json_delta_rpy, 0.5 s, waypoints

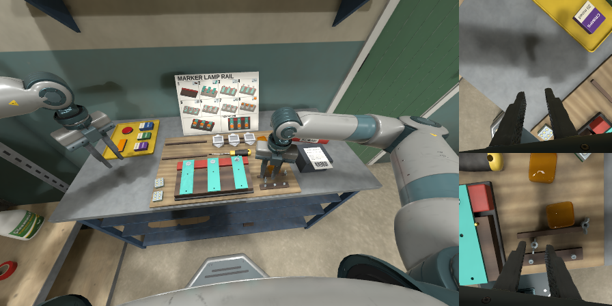R 451 -199 57, 0 0 -100, -27 -96 0, 33. L 517 368 148, 0 0 -100, 78 -62 0, 33. Base. Camera 133 -8 581, 65 -7 -76, -11 -99 0

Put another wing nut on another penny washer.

{"right": {"position": {"x": 0.2, "y": 1.1, "z": -4.8}, "rotation": {"roll": -0.1, "pitch": -0.1, "yaw": -0.1}}, "left": {"position": {"x": -0.4, "y": 0.3, "z": 0.1}}}
